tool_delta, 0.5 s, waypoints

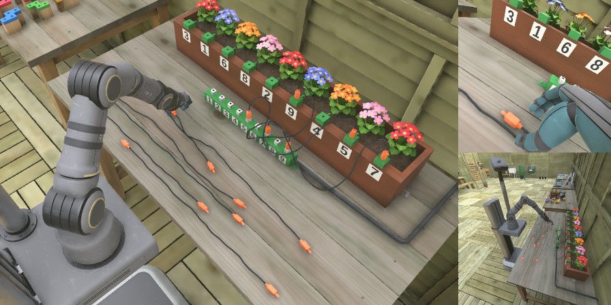R -173 995 940, -27 94 19, 74 7 67, 39, tips 12 13 105, 18 65 105, 3 65 105. Base. Camera 1035, 0 79 61, 100 0 0

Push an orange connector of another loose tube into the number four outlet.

R515501500512472496499t500500500i500500500
